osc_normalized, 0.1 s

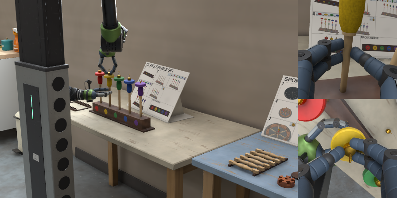R 408 153 260, 2 -2 -100, 76 -65 3, 7, tips 0 -12 143, 12 12 145, -12 13 146. L 403 152 145, 95 -30 0, -30 -95 0, 7, tips 0 12 145, 12 -12 146, -12 -12 146. Base. Camera -1139 -1610 740, 70 66 -26, 68 -73 0

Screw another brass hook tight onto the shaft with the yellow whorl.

[0.007, 0.002, -0.002, 0.000, -0.002, -0.295, 1.00, 0.000, 0.000, 0.000, 0.000, 0.000, 0.000, 0.000, 0.000, 0.000, 0.002, -0.002, 0.001, 0.001, 0.000, 0.079, 1.00, 0.000, 0.000, 0.000, 0.000, 0.000, 0.000, 0.000, 0.000, 0.000, 0.000, 0.000, 0.000]
